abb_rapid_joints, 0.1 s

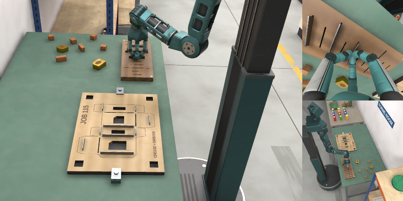R joints 35 1 107 -32 -84 -129, 325 -244 39, 0 0 -100, 0 100 0, 0, tips 0 -10 152, 5 3 151, -5 3 151. Torso joints 806. Base. Camera 375 1215 853, -7 -80 -59, -100 4 6
MoveAbsJ [35.3,1.1,107.4,-31.9,-83.9,-128.8], vmax, fine, tool0;
g_MoveTo 0.0;
Set_thumb [0.0,-9.8,151.9];
Set_index [5.3,3.1,151.4];
Set_middle [-5.4,3.1,151.2];
Set_torso [805.6];
Set_base [0.0,0.0,0.0];

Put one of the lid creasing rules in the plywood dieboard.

MoveAbsJ [35.3,1.6,110.1,-31.8,-86.6,-130.5], vmax, fine, tool0;
g_MoveTo 43.6;
Set_thumb [0.0,22.3,129.1];
Set_index [-29.9,-17.4,115.9];
Set_middle [28.6,-16.6,116.3];
